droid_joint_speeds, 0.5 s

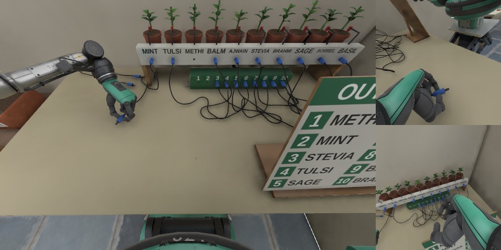R joints 97 82 -19 119 -75 107 -90, 365 -289 426, 21 61 -76, 83 -52 -20, 14, tips 17 26 106, 17 68 108, 6 43 74, -10 41 66, -22 39 60. L joints 91 50 -87 78 -57 100 111, 452 237 34, -41 19 -89, 32 95 5, 3, tips 18 -34 106, 19 -57 108, 7 -45 62, -10 -42 56, -22 -42 51. Torso joints 177. Base. Head 0 43. Camera 171 0 408, 57 0 -82, 0 -100 0

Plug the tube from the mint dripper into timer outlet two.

[0.00, -0.01, 0.00, 0.00, 0.00, 0.00, 0.00, 0.85, 0.000, 0.000, 0.000, 0.000, 0.000, 0.000, 0.000, 0.000, 0.000, 0.000, 0.000, 0.000, 0.000, 0.000, 0.000, 0.21, -0.20, 0.02, 0.21, -0.28, 0.10, -0.14, 1.00, 0.000, 0.000, 0.000, 0.000, 0.000, 0.000, 0.000, 0.000, 0.000, 0.000, 0.000, 0.000, 0.000, 0.000, 0.000, 0.000, 0.000, 0.000, 0.000, 0.00, 0.00]
